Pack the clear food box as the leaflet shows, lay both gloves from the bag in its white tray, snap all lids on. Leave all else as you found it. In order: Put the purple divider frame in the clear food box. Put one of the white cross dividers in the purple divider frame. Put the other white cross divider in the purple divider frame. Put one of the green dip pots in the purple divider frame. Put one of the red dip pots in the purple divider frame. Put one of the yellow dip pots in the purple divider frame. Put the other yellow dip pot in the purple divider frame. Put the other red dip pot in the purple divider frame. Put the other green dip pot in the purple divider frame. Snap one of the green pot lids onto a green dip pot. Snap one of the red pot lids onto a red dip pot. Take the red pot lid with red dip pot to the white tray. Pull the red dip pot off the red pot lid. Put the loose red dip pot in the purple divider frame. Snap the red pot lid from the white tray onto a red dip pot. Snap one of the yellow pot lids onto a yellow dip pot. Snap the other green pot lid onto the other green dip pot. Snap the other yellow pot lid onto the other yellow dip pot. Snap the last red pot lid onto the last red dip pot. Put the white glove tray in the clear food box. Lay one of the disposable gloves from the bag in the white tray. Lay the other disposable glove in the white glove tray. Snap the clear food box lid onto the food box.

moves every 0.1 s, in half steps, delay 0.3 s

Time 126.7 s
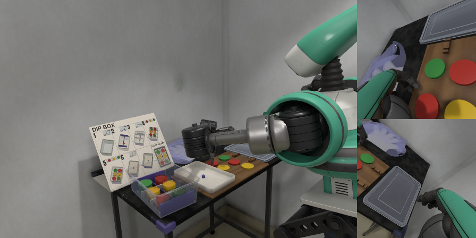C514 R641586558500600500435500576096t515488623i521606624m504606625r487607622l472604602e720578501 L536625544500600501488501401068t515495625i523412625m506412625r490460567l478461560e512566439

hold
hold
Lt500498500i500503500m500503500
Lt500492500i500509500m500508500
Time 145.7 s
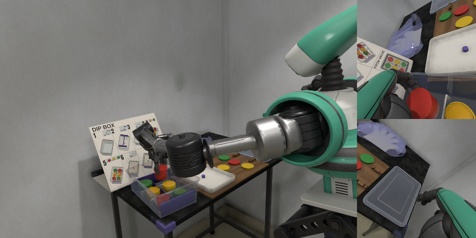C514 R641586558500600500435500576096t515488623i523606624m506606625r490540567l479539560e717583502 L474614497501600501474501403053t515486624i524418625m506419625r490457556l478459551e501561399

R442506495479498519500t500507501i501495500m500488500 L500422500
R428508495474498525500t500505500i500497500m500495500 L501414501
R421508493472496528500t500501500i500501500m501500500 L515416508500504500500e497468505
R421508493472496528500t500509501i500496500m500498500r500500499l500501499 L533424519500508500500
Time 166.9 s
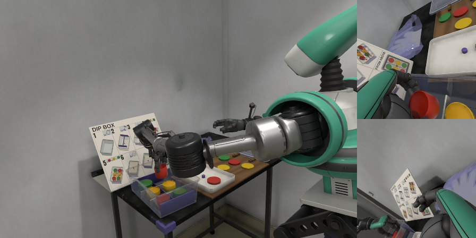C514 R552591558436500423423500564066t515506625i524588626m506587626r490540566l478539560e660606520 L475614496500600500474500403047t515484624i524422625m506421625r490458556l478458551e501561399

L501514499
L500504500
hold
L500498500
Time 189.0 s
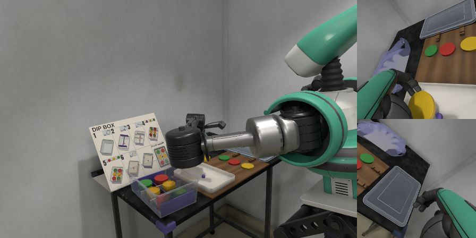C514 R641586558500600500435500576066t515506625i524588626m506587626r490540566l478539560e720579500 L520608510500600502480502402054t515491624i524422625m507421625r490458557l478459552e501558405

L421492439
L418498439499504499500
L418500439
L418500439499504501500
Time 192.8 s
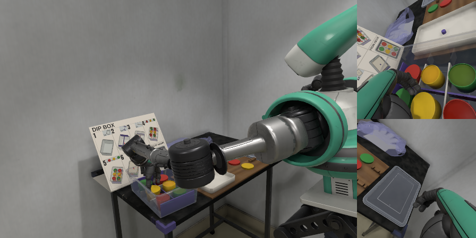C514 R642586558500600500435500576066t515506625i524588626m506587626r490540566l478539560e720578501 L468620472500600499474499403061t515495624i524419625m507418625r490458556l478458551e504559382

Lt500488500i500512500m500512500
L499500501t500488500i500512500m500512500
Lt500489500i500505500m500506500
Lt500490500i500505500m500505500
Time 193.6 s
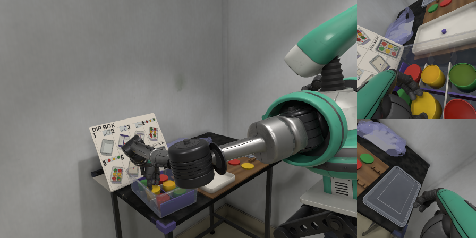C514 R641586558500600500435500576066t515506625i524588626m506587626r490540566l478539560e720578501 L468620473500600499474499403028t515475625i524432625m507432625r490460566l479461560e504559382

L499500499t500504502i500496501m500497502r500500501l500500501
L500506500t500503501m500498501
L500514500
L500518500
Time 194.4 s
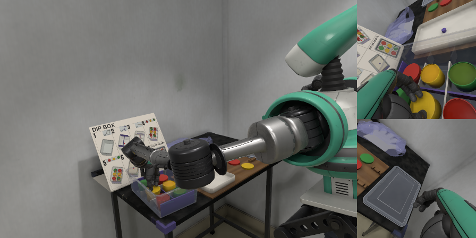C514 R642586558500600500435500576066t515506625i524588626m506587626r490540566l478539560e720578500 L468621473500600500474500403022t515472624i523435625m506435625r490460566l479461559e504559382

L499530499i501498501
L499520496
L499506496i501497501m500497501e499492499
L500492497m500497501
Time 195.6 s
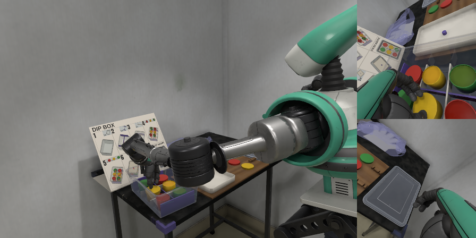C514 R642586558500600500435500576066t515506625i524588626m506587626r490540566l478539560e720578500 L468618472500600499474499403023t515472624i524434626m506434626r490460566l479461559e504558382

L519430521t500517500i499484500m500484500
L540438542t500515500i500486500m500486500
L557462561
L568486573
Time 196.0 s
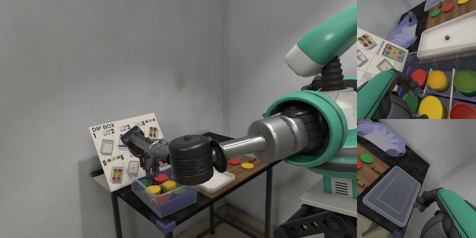C514 R641586558500600500435500576066t515506625i524588626m506587626r490540566l478539560e720578500 L469610473500600499474499403044t515483624i524423626m506423626r490460566l479461559e504556381

L573498579501500501500e489498539
L573500579e491496543
L573500579e492502551
L575500578e493502555
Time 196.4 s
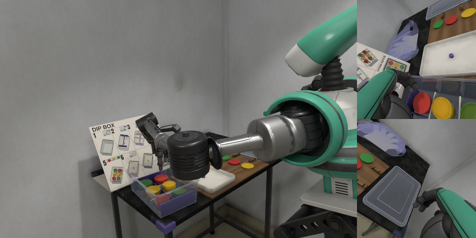C514 R641586558500600500435500576066t515506625i524588626m506587626r490540566l478539560e720578500 L482603487500600499474499403067t515495624i524412626m506412626r490460566l479461559e502555386

L575502578
L573498579
L573498579503500500500
L572500578e505498571
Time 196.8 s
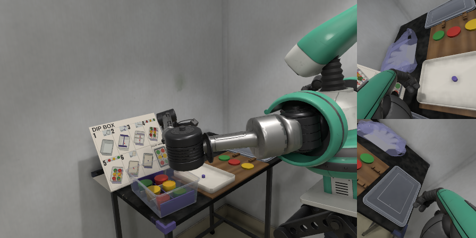C514 R641586558500600500435500576066t515506625i524588626m506587626r490540566l478539560e720578500 L498603503499600499474499403068t515495624i524412626m506412626r490460566l479461559e501555397

L574500576e509496576
L575498578e514498579
L573500579e520500582
L573500579e525498582
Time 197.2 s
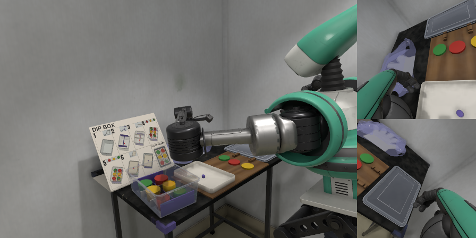C514 R641586558500600500435500576066t515506625i524588626m506587626r490540566l478539560e720578501 L514603520500600500474500403068t515495624i524412626m506412626r490460566l479461559e501556412

L572500578e531498580
L572498578503502500500e537496580
L572502578
L572510575503500500500
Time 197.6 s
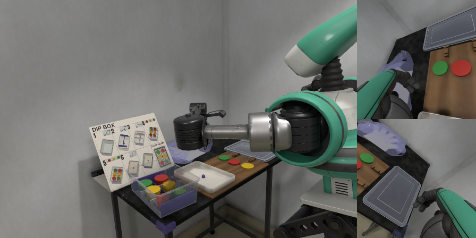C514 R641586558500600500435500576066t515506625i524588626m506587626r490540566l478539560e720578501 L529603535500600500474500403068t515495624i524412626m506412626r490460566l479461559e506555430

L564534569
L553560557
L536566540
L523556525
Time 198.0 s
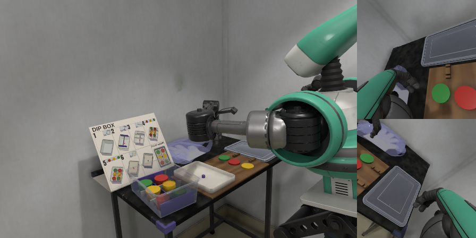C514 R641586558500600500435500576066t515506625i524588626m506587626r490540566l478539560e720579501 L547605553500600501474501404068t515495624i524412626m506412626r490460566l479461559e516555447

L511532512
hold
hold
hold
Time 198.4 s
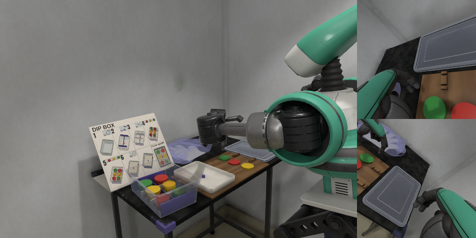C514 R641586559500600500435500576066t515506625i524588626m506587626r490540566l478539560e720579501 L554617561500600500474500404068t515495624i524412626m506412626r490459566l479461560e525562456

L499526499e503504500
L500552497
L500560497
L500554497
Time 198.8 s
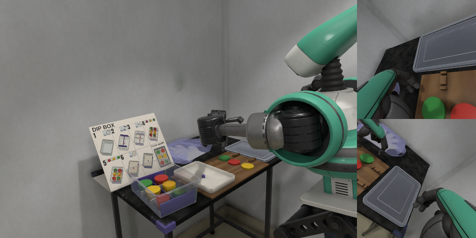C514 R641586558500600500435500576066t515506625i524588626m506587626r490540566l478539560e720579501 L554618561500600501474501403068t515495624i524412626m506412626r490459566l479461560e526562457

L500538500
L501522499
L500508500
hold
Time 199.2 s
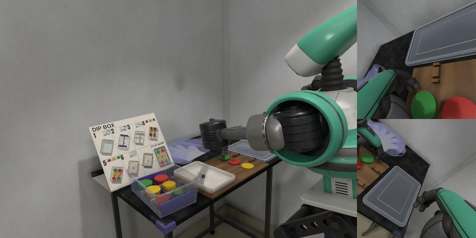C514 R641586558500600500435500576066t515506625i524588626m506587626r490540566l478539560e720578500 L554630561500600501474501403068t515495624i524412626m506412626r490459566l479461560e528567457

Lm500499500
hold
Lt500496500i500501500m500503500
Lt500491500i500507500m500508500
Lt500488500i500510500m500511500
Li500510500m500505500
L500504500t499500500i500504500m500501500
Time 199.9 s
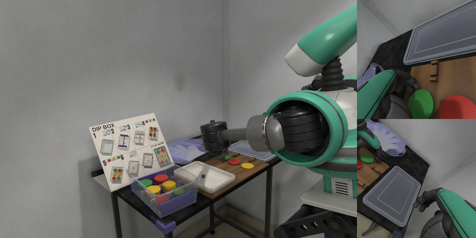C514 R642586558500600500435500576066t515506625i524588626m506587626r490540566l478539560e720578500 L554632561500600501474501404067t515495624i524412626m506412625r490459566l479461560e528568457

Lt500498500i499501500m500502500
Lt500493499i499502499m500505499r500500498l500500499
Lt501488499i499504499m500506499r500500497l501500497
L499502499t501487499r500500497
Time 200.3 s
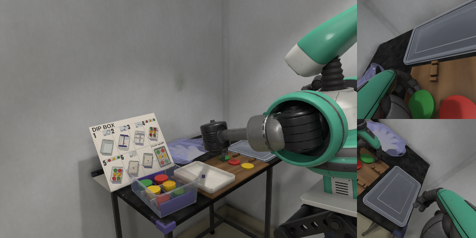C514 R642586558500600500435500576066t515506625i524588626m506587626r490540566l478539560e720578500 L554632561500600501474501403056t515490624i524419626m506419625r490459566l479461560e528568457

L499490499t501486499i500506500m500506499r500500497l501499497
L500476500r500500497
L500450500m500507499r500500497l500500498
L496434493r500500497l500500498e479464492
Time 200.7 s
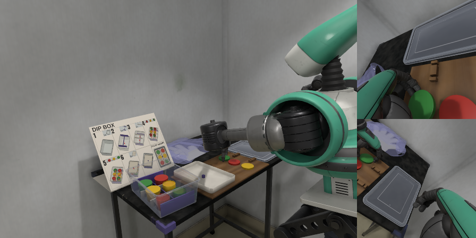C514 R641586558500600500435500576066t515506625i524588626m506587626r490540566l478539560e720578500 L554632561500600501474501404054t515489624i524420625m506421625r490460563l479461557e528568457

L476436465
L458448435r500499497l500499498
L447460416
L443470409
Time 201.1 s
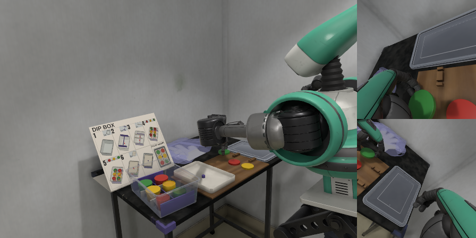C514 R642586559500600500435500576066t515506625i524588626m506587626r490540566l478539560e720578500 L554623560500600501474501403054t515489624i524420626m506421625r490460560l479460554e526564456

L443476406r499499499l500499499e446482409
L444476408
L443476409
L441476408r500499499l500500499
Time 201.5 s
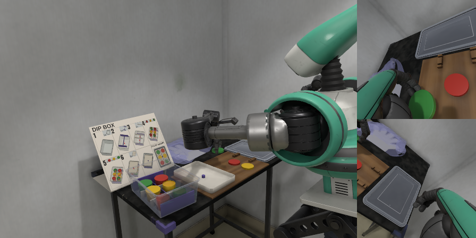C514 R641586558500600500435500576066t515506625i524588626m506587626r490540566l478539560e720578500 L543614544500600502474502403054t515489624i524420626m506421625r490459557l479459552e512560440

L441476408
L443478406e486486403
L443482406e493486402
L441486407e500488404
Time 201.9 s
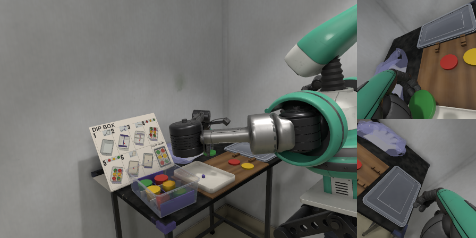C514 R641586558500600500435500576066t515506625i524588626m506587626r490540566l478539560e720578500 L529608523499600502474502403054t515489624i524420626m506421625r490458556l478458551e503557420

L440494406
L440498406497500497500
L442502405
L440502403
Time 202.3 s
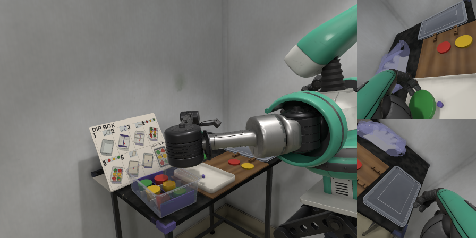C514 R642586558500600500435500576066t515506625i524588626m506587626r490540566l478539560e720579501 L516604503499600502474502403054t515489624i524420626m506421625r490457556l478459551e501554398

L440502406
L443502409
L452502425
L465502446
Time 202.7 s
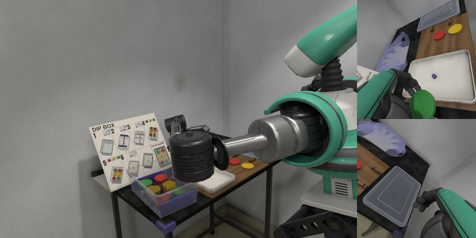C514 R641586558500600500435500576066t515506625i524588626m506587626r490540566l478539560e720579501 L503604483500600502474502403054t515489624i524420626m506421625r490457556l478459551e504553379

L482500473
L495500491
L500500500499498501500
hold
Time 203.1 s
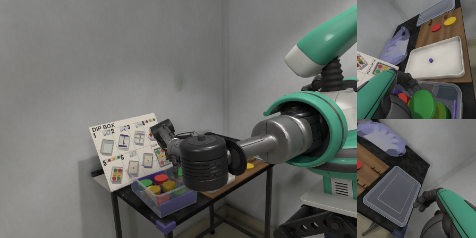C514 R641586558500600500435500576066t515506625i524588626m506587626r490540566l478539560e720579501 L494605469500600501474501403054t515489624i524420626m506421625r490457556l478459551e510552367

hold
L500526503
L498554504
L498566504
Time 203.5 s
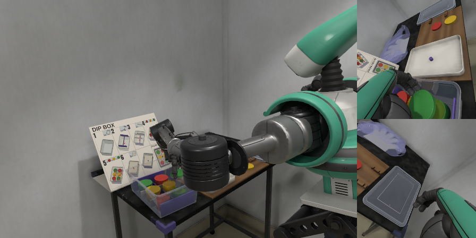C514 R641586558500600500435500576066t515506625i524588626m506587626r490540566l478539560e720579501 L494605468500600501475501403054t515489624i524420626m506421625r490457556l478459551e510552366

L500564500
L501548499
L501530499
L500520500500500500500
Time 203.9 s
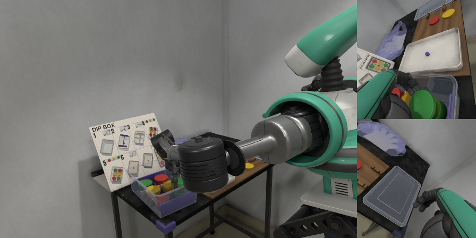C514 R641586558500600500435500576066t515506625i524588626m506587626r490540566l478539560e720579501 L493616469500600500475500403054t515489624i524420626m506421625r490457556l478459551e509553367

L500518500
L500510500
L500502500
hold
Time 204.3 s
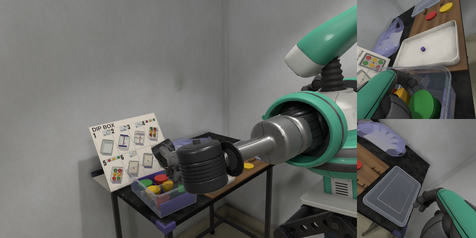C514 R641586558500600500435500576066t515506625i524588626m506587626r490540566l478539560e720579501 L493622469500600501475500403054t515489624i524420626m506421625r490457556l478459551e509555368

hold
Lt500494500i500503500m500503500
Lt501500500i500501500m500501500
Lt500501500i500499500m500499500
Lt500501500i500498500m500498500
Lt500501500i500497500m500497500
Lt500502500i500497500
Lm500498500
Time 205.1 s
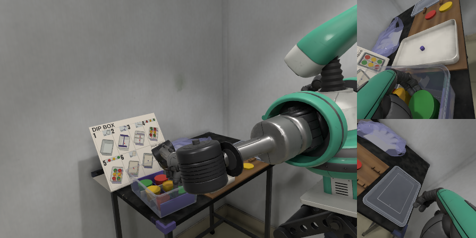C514 R641586558500600500435500576066t515506625i524588626m506587626r490540566l478539560e720579501 L493623469500600501475500403057t516491624i524419626m506420626r490457556l478459551e509555369

Lt499500500m500498500r500500503l500501503
L500498500r500501504
L500496500t500499500r500502507l501502506
L500490500t500499500i499500500
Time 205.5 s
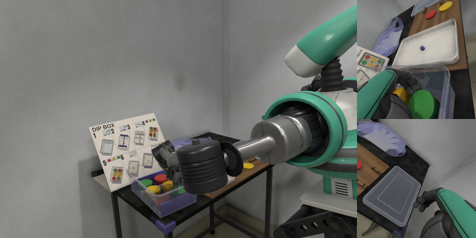C514 R641586558500600500435500576066t515506625i524588626m506587626r490540566l478539560e720579501 L493623469500600500475500403061t516493624i524416626m506417626r490457556l478459551e509555369

L500484500497502500500r500499503l500500503
L500484500r500500502l500500502
Lr500500502
hold
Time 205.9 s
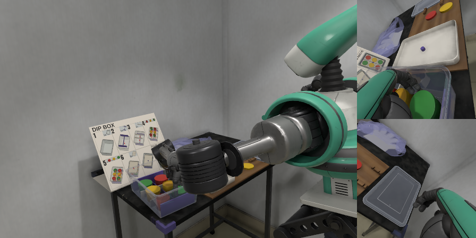C514 R641586558500600500435500576066t515506625i524588626m506587626r490540566l478539560e720579501 L493622469500600500475500403061t515492624i524416626m507416626r490459563l478461557e509555369

Lr500501501l501500501
Lr500501501
Lt500494500i500505500m500506500
L500498500t500488500i500510500m500511500
Lt500488500i500511500m500512500
L501498501t500489500i500512500m500513500
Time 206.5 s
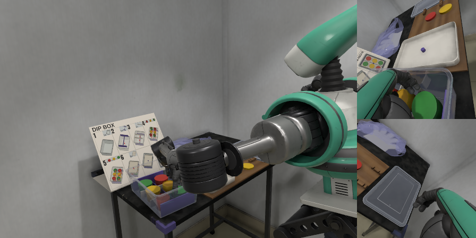C514 R641586558500600500435500576066t515506625i524588626m506587626r490540566l478539560e720579501 L493621469500600499474499403061t515492624i523416626m507416626r490460566l479461559e509555369

Lt500491500i500506500m500506500
Lt500498500i500506500m500505500
Lt500497500
Li500503499m500503499
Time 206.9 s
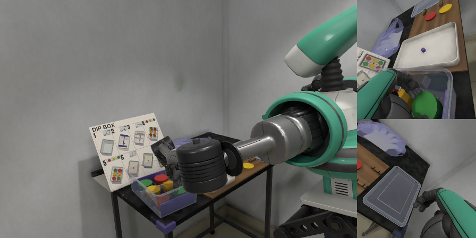C514 R641586558500600500435500576066t515506625i524588626m506587626r490540566l478539560e720579501 L493620469500600499474499403038t515480624i523426626m506428626r490460566l479461559e509555369

Lt501491498i500505498m500505498r500499498l500500499
Lt500499500i500501500m500500499r500499500l500500501
L500504500t500500501i500499501m500498501r500500501l500500501
L500510500t499502501m500497501
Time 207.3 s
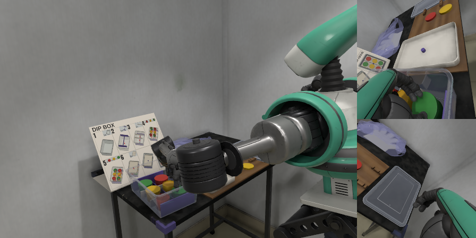C514 R641586558500600500435500576066t515506625i524588626m506587626r490540566l478539560e720579501 L494620469500600499474499403025t515474624i523434626m506435625r490460566l479461559e508555369

L500516500
L500520497
L500528497
L500534497497500500500i501498500e497500505
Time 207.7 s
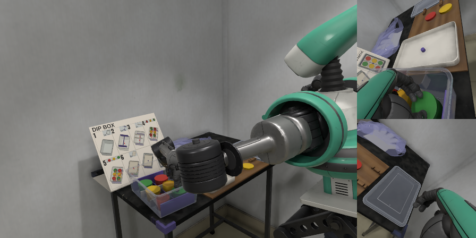C514 R641586558500600500435500576066t515506625i524588626m506587626r490540566l478539560e720579501 L493621469500600499474499403022t515472625i523435626m506434625r490460566l479461560e508555369

L499536499
hold
L499530496499500499500
L499518496i500497501
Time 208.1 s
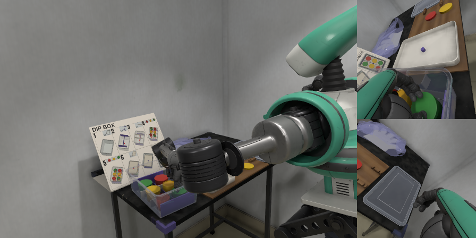C514 R642586558500600500435499576066t515506625i524588626m506587626r490540566l478539560e720579501 L494621470499600500474500403023t515473624i523436625m506434625r490460566l479461560e508555370

L499504496i500496501m500499501
L500488497t499498500
L501480499
L500484500t500500499i500501500
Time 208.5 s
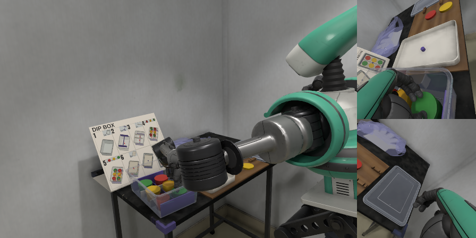C514 R642586558500600500435500576066t515506625i524588626m506587626r490540566l478539560e720579500 L494621470499600499475499403023t515473624i524436625m507434625r490460566l479461560e508555370

Lt500501500
Li500502500
L500500500
L500484500t501506500i500495500m500495500
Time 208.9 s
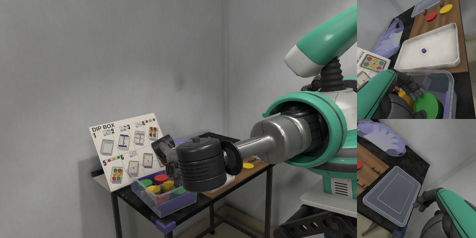C514 R641586558500600500435500576066t515506625i524588626m506587626r490540566l478539560e720579501 L494619469500600499474499403023t514471624i524432626m507434626r490460566l479461560e508554369

L500454500t501512500i500489500m500489500
L509432508500502500500t500516500i500484500m500484500
L527426521500508500500t500517500i500483500m500483500
L547442538500514500500
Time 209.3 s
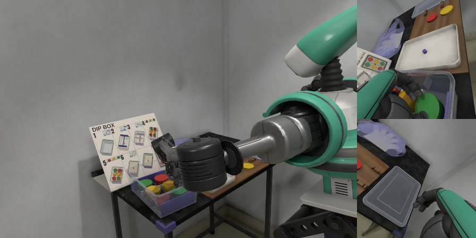C514 R641586558500600500435500576066t515506625i524588626m506587626r490540566l478539560e720579501 L493618469500600499474499403026t515473624i524433626m507432626r490460566l479461560e509554369

L566472553499520499500
L577494562500522497500e476502554
L580500565501524499500
L581498564501524499500
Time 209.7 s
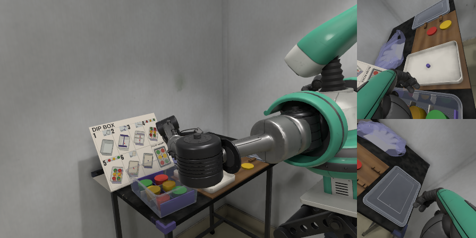C514 R642586558500600500435500576066t515506625i524588626m506587626r490540566l478539560e720579501 L501603475499600499467499405066t515494624i524413626m507412626r490460566l479461560e508552370

L583500563500524500500
L580500563500524500500
L579500564501524499500
L581500564501524499500e493502582
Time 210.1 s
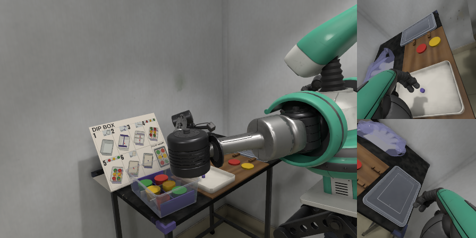C514 R641586558500600500435500576066t515506625i524588626m506587626r490540566l478539560e720579501 L519603488500600499451499413068t515495624i524412626m507412626r490460566l479461560e503553384

L581500564503522500500e498500585
L581500564503522500500e505502590
L580500563501524499500e511508590
L580498563501524499500e518506592
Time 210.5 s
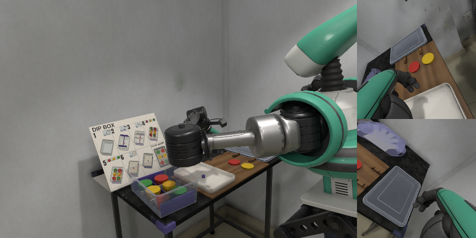C514 R641586558500600500435500576066t515506625i524588626m506587626r490540566l478539560e720578501 L536603502500600499436499423068t515495624i524412626m507412626r490460566l479461560e500555402

L580500563501524499500e525506593
L579502564503524500500e532506592
L579508564503524500500e540510590
L573526558503518500500e542516580
